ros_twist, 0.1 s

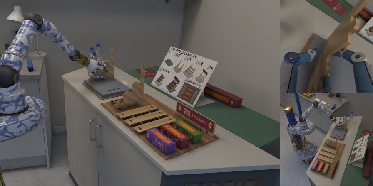R 686 223 77, 81 2 -58, 1 -100 -1, 32, tips 0 -24 146, 21 12 146, -21 12 146. Base. Camera -105 -1319 675, 54 75 -39, 83 -56 6

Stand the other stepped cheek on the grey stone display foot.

twist: {linear: {x: -0.049, y: 0.000, z: 0.076}, angular: {x: 0.00, y: 0.00, z: 0.00}}
gripper: {position: 0.038}
thumb: {thumb_x: 0.000, thumb_y: -0.010, thumb_z: 0.000}
index: {index_x: 0.000, index_y: 0.000, index_z: 0.000}
middle: {middle_x: -0.010, middle_y: 0.005, middle_z: 0.000}
cmd_vel: {linear: {x: 0.000, y: 0.000}, angular: {z: 0.00}}
